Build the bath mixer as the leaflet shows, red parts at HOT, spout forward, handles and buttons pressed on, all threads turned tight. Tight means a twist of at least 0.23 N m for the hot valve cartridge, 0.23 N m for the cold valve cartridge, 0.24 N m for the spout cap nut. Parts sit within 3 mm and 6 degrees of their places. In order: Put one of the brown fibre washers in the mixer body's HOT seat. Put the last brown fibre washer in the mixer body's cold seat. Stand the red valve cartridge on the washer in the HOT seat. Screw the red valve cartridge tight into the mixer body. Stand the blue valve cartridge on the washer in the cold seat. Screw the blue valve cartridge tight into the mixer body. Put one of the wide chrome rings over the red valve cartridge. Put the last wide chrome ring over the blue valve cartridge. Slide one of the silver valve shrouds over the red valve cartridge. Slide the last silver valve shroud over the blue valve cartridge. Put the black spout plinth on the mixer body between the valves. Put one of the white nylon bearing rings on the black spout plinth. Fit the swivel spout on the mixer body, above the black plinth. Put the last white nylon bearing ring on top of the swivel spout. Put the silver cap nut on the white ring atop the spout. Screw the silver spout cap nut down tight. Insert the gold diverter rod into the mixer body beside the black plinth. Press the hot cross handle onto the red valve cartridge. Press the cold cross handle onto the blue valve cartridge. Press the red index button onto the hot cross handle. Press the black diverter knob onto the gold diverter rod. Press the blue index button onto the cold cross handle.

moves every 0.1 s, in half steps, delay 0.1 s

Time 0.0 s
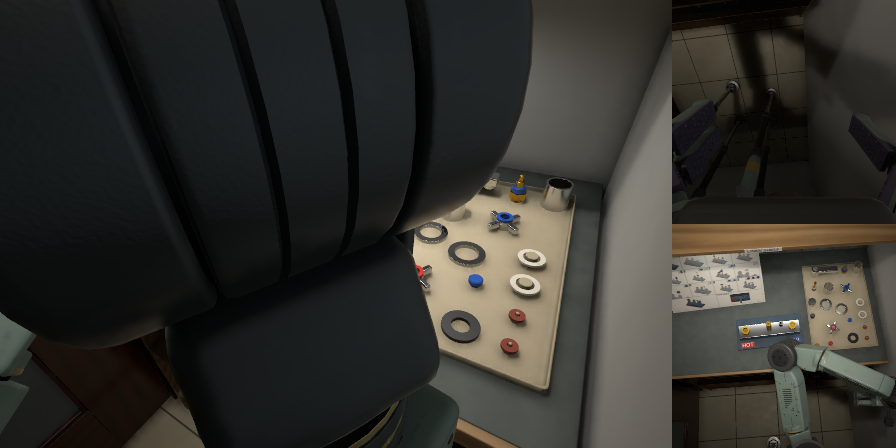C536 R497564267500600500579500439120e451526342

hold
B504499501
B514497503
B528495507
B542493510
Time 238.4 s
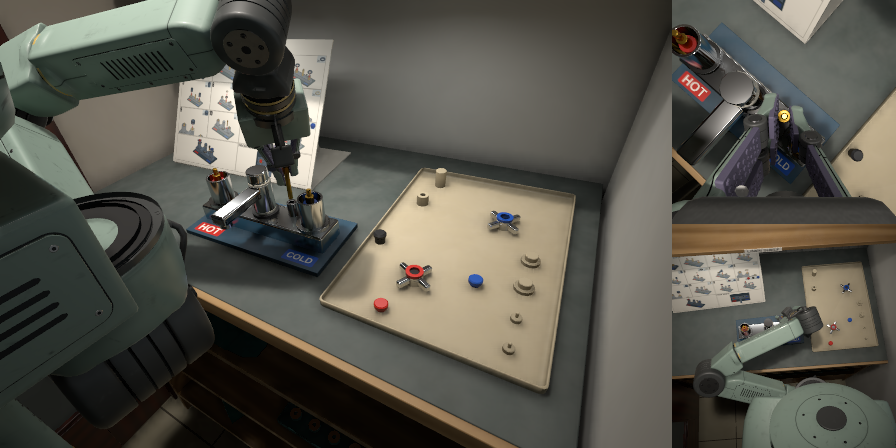C536 R475563380492587549598497521010e392526362

hold
R500504500
R500510500
R500512500
R500512500
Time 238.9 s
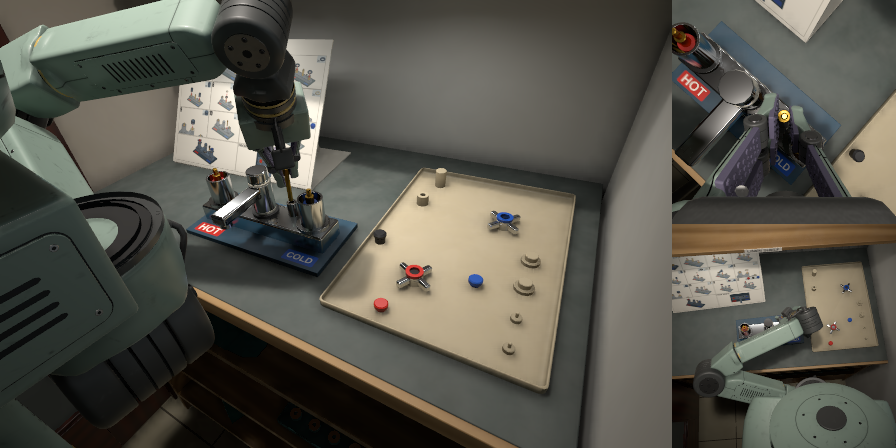C536 R475565380492587548598497521010e392527362

R500510500
R500508500
R500508500500500500500
hold
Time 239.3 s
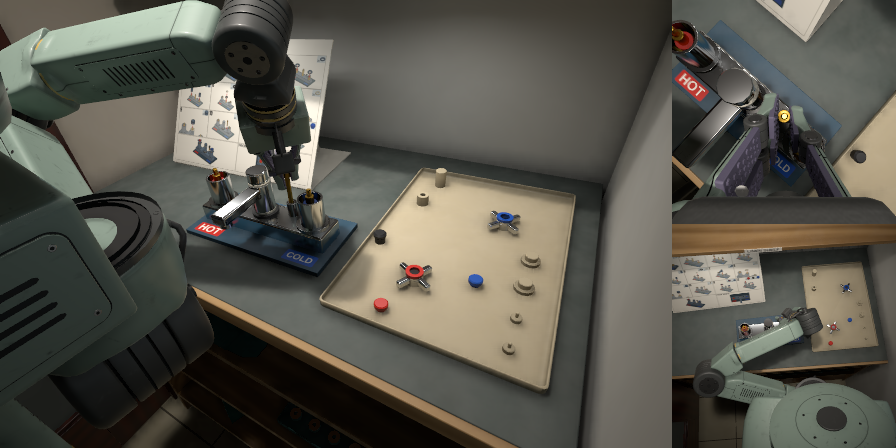C536 R475566380492587549598497521010e392527362

R501508502
hold
R501506502
R500498500
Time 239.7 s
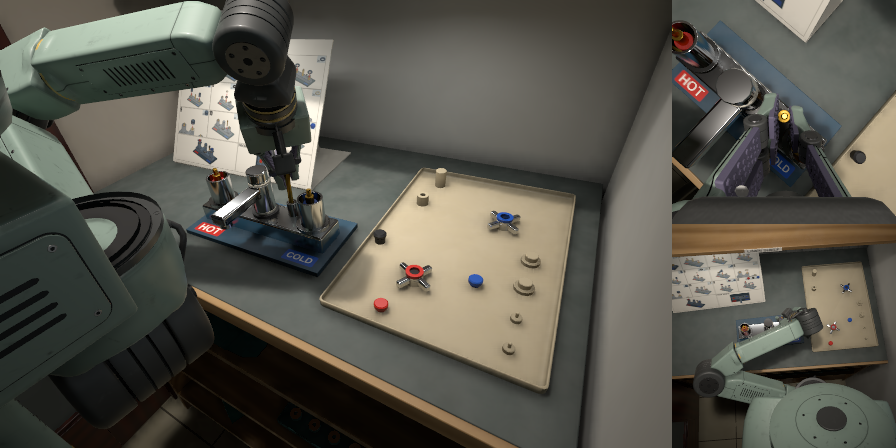C536 R475566380492587549598497521010e392527362

R500490500
R500484500
R500486500
hold
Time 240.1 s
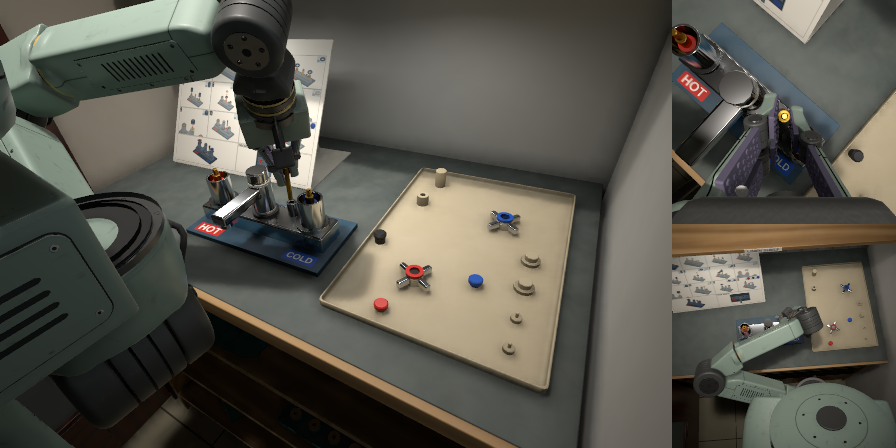C536 R475563380492587549598497521010e392526362

hold
hold
R499506498502500499500
R499512498503500498500
R499514498503500498500
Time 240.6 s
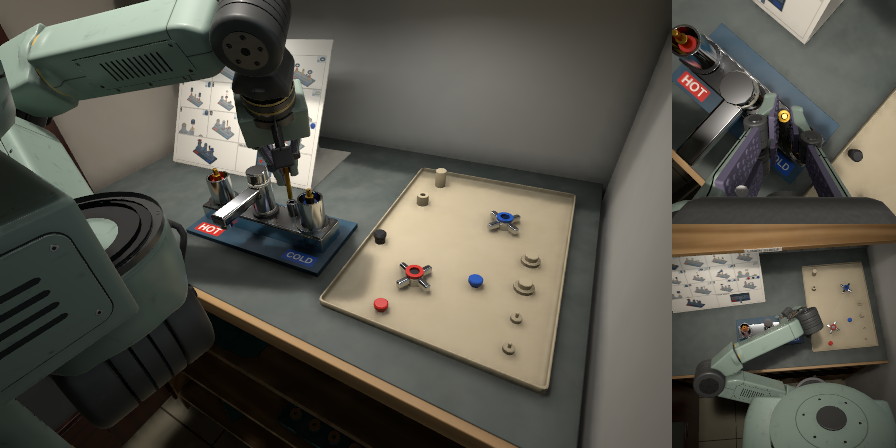C536 R475564380493586550598496521010e391527361

R500512500
R500510500
R500508500
hold
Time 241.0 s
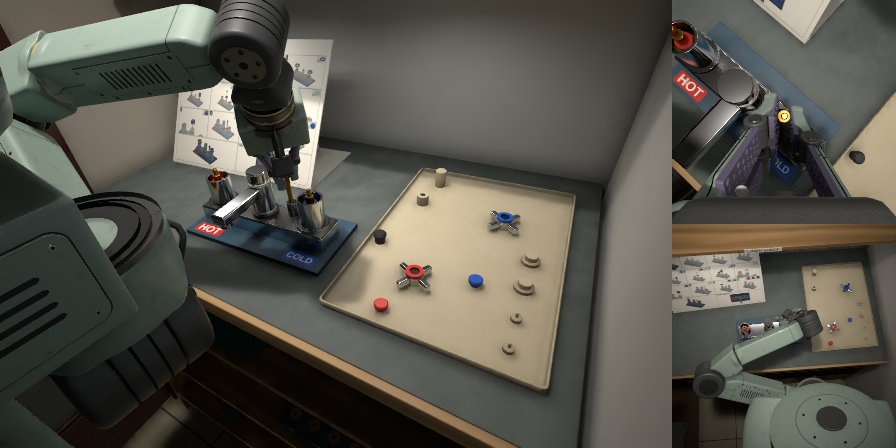C536 R475566380494586551598495521010e391528361

hold
R500498500
R500488500
R500484500499500498500
R502488499
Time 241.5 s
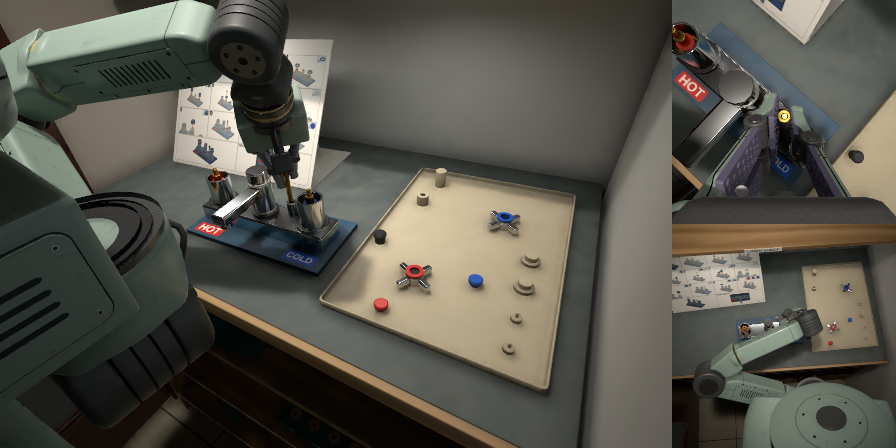C536 R475564380494586550598495521010e391527361

hold
R501498502
hold
hold
R500506500
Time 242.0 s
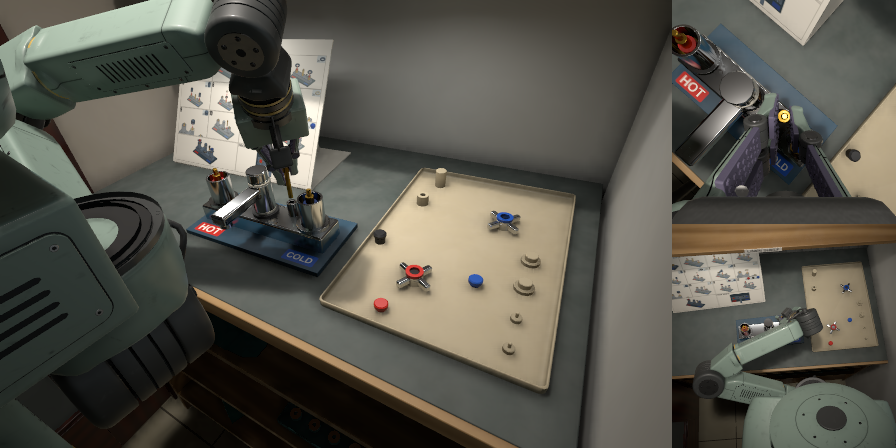C536 R475563380494586550598495521010e391527361

R500512500
R498514501
R500512500
R500510500
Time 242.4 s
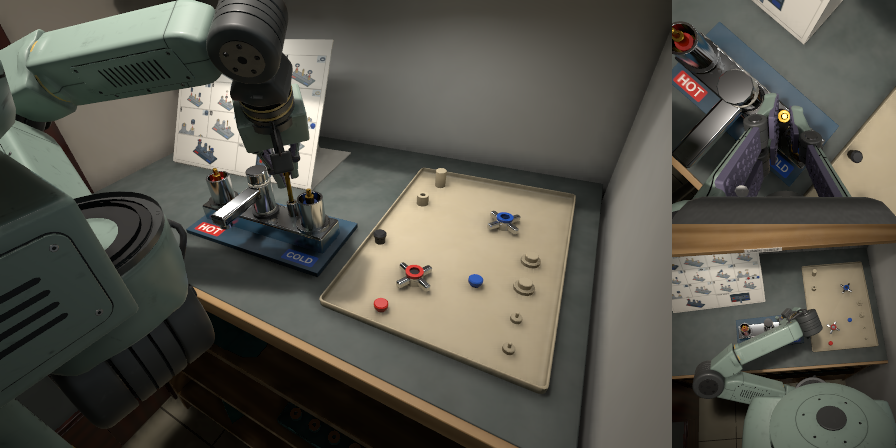C536 R475565380494586550598495521010e391528361

R500506500
R499504498
hold
R500500500
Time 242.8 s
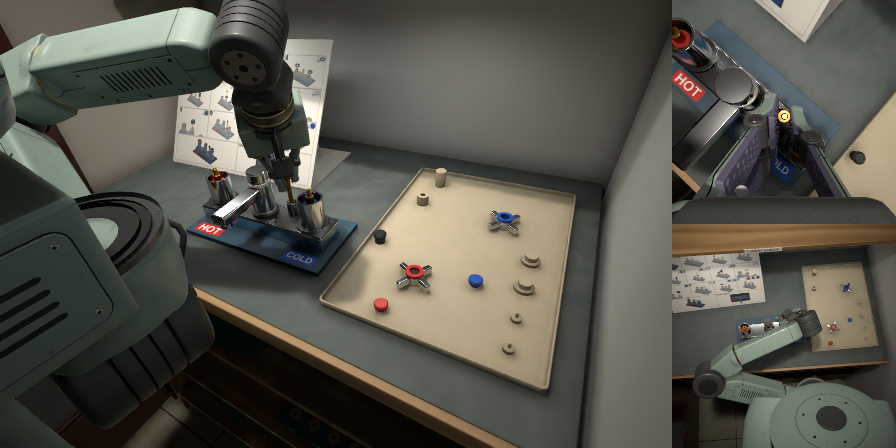C536 R475567380494586550598495521010e390528361

hold
R500500500
R500508500
R500516500
R500520500
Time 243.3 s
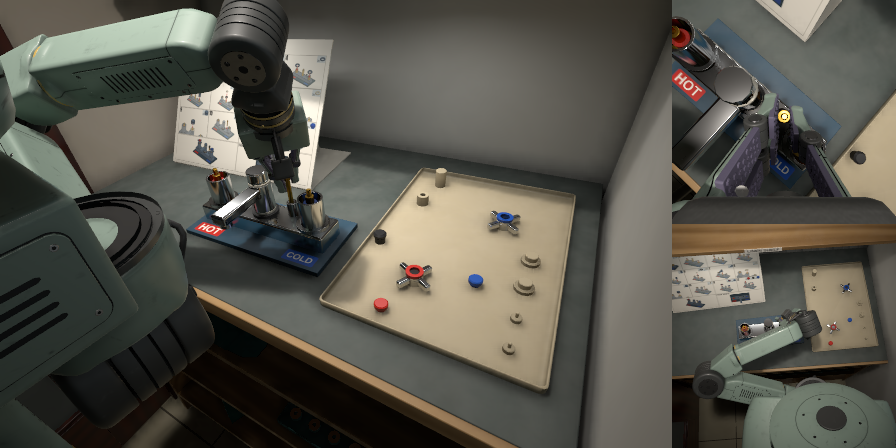C536 R475568380494586550598495521010e390529362

R500520500
R500516500
R500510500
hold
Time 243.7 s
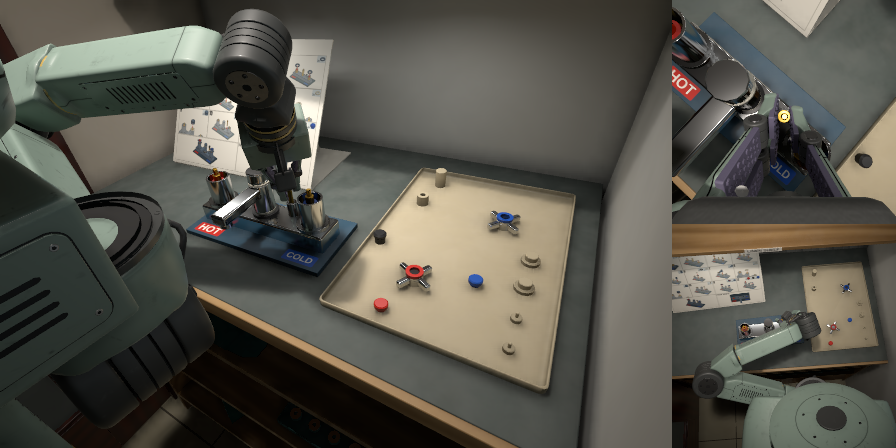C536 R475571380494586551598495521010e390530362

hold
R500502497500500500509
hold
hold
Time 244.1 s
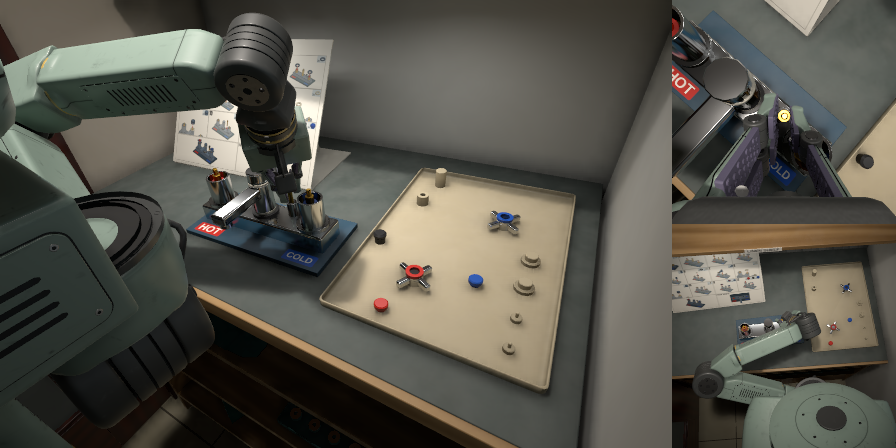C536 R475572380494586551598495521015e390530362

hold
R500492500500500503500
R498478501499500508500
R500462500497500510500
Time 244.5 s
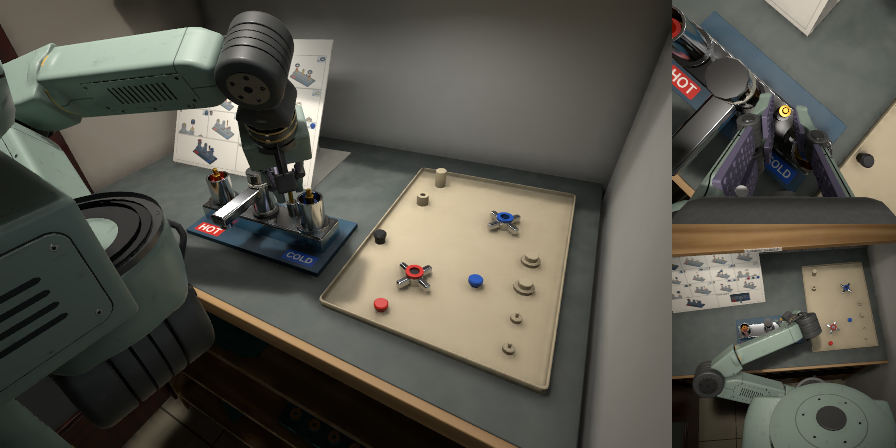C536 R475570380492586550598497521019e391528362

R502450499494502505500
R508452494493506500540
R515466489492508499540
R530484481489512498540
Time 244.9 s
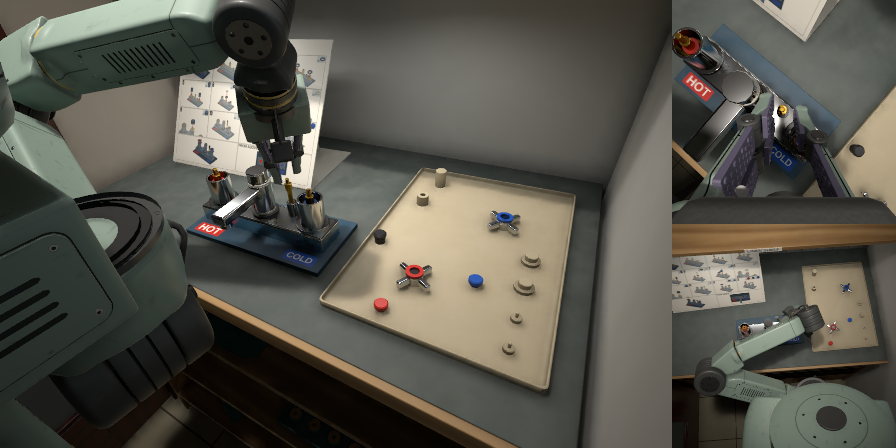C536 R477561379492588546598500517022e394525363

R545498470486514498538
R561508458482516498500
R573514450479518498500
R579520448477520499500
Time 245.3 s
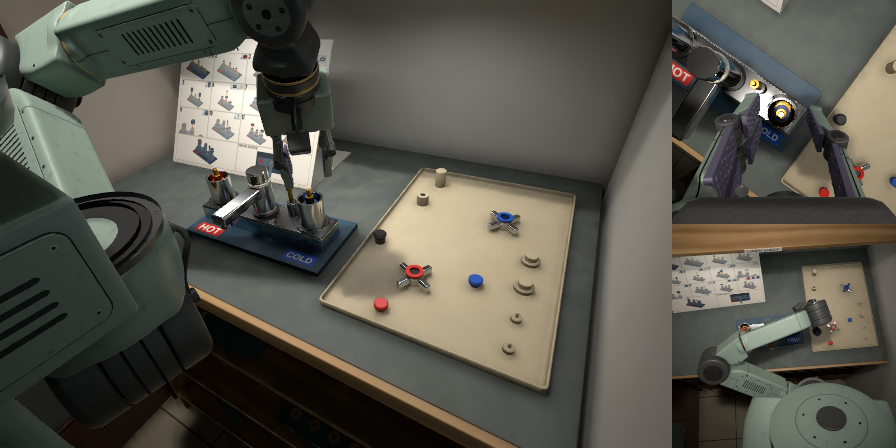C536 R489562370498594535600500506055e404522369

R574528449477520499500
R573540450477520499500
R569552453477520499500
R569560453476520500500
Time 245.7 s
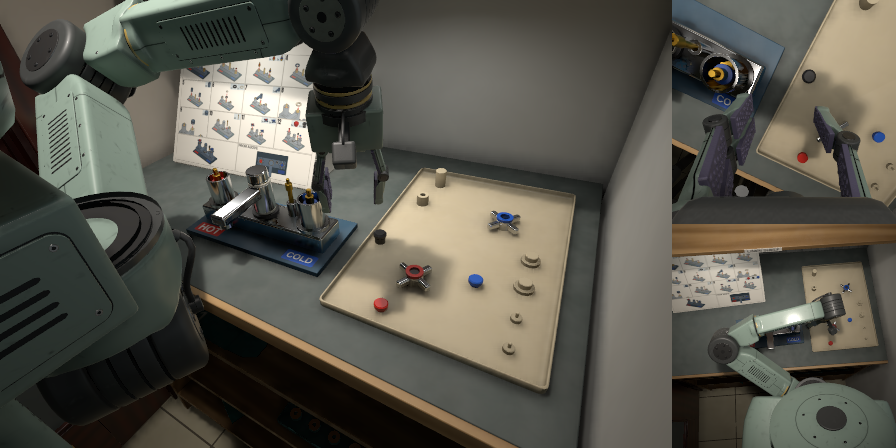C536 R504570360501598519600500491060e419523378

R565560453477520502500e569522534
R557554459480518502500
R545544467484516502500
R537536476488512501500
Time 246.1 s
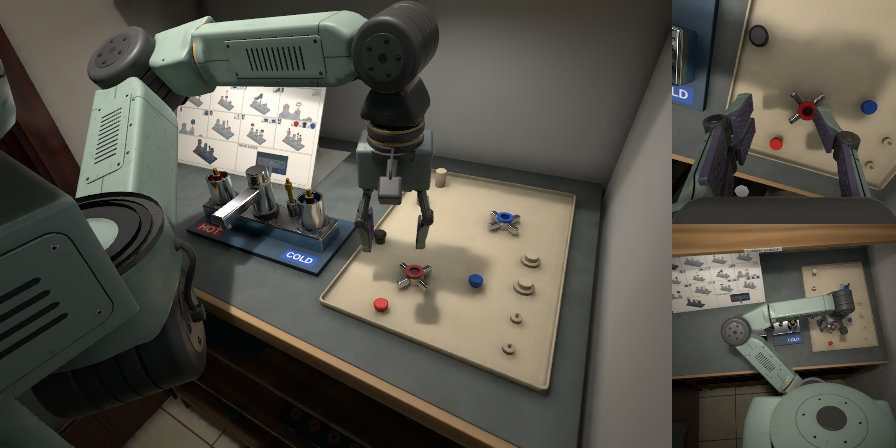C536 R517581351500600504598501478060e434528384

R523526484492508499500
R513514491494504499500
R505506496497502500500
hold
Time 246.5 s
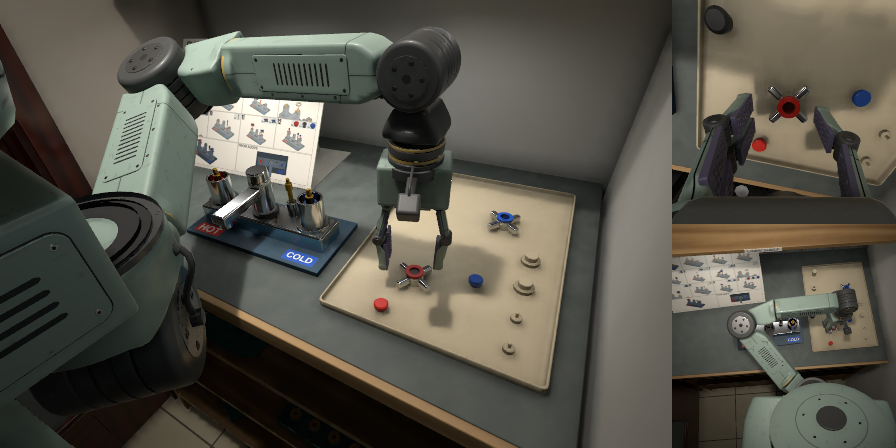C536 R520585349500600500597500474060e438531386

hold
hold
R500510500
R500522500
R500530500
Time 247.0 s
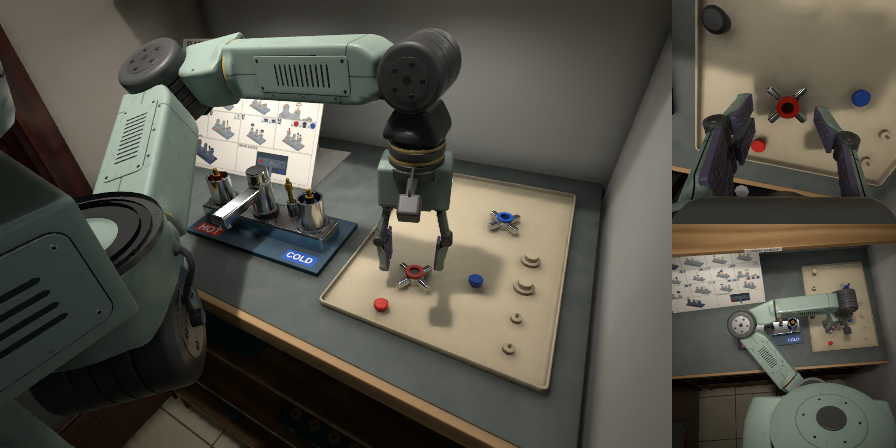C536 R520586349500600500597500474060e438532386

R500534500500502500500
R500524500
R500512500
hold
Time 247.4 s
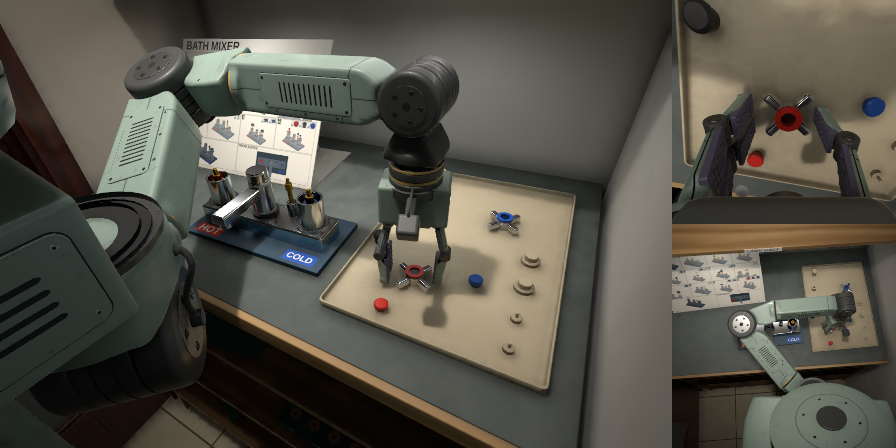C536 R520592349500600500596500473060e438534387

hold
R500500500500500500472
hold
hold
